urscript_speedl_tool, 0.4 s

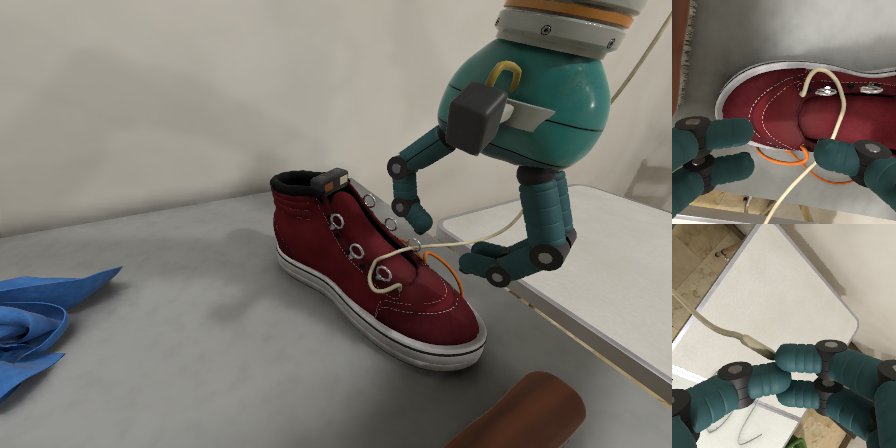R 343 -113 336, 15 86 48, 33 -50 80, 0, tips 0 -5 129, 12 3 130, -12 3 130. L 90 141 205, -16 98 12, -69 -20 70, 34, tips 0 26 130, 12 -25 130, -12 -25 131. Base. Head -12 30. Camera 1061, 0 50 86, 100 0 0

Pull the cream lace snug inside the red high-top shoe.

speedl(in_tool([0.000, 0.000, 0.000, 0.00, 0.00, 0.00]), a=5) # right
rq_move(255) # right
set_thumb([0.000, 0.000, 0.000]) # right
set_index([0.000, 0.000, 0.000]) # right
set_middle([0.000, 0.000, 0.000]) # right
speedl(in_tool([0.008, 0.152, -0.100, 0.03, -0.07, -0.05]), a=5) # left
rq_move(187) # left
set_thumb([0.000, 0.000, 0.000]) # left
set_index([0.000, 0.000, 0.000]) # left
set_middle([0.000, 0.000, 0.000]) # left
set_base([0.000, 0.000, 0.000])
set_head([0.00, 0.00])
